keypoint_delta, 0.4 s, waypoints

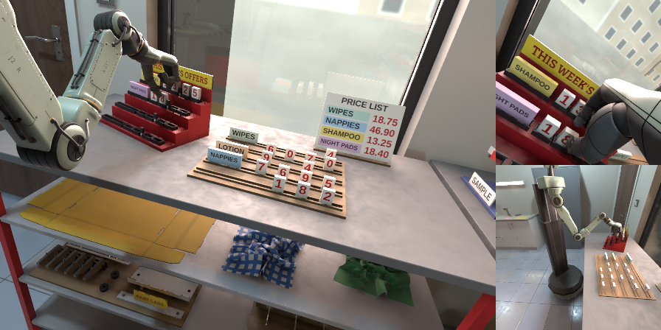R -243 275 993, 15 96 23, 57 -28 78, 9, tips 19 35 149, 21 77 150, 8 50 87, -13 48 79. Base. Camera 1269, 6 46 89, 99 -14 0

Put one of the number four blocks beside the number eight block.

R544444467498501496503498503t500499500i499501500m500502502r500500499 B500500500
